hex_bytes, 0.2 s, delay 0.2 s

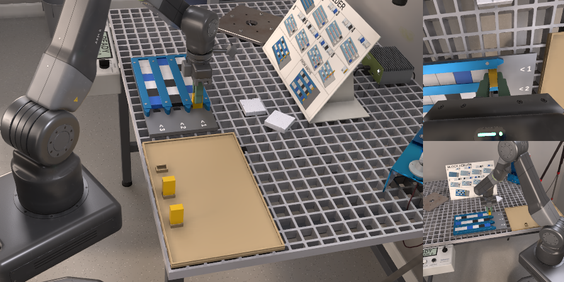R 15 860 1242, 0 100 0, 25 0 -97, 15. Camera 1771, 4 63 77, 100 -6 0

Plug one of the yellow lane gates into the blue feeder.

8058087FF800800800B16
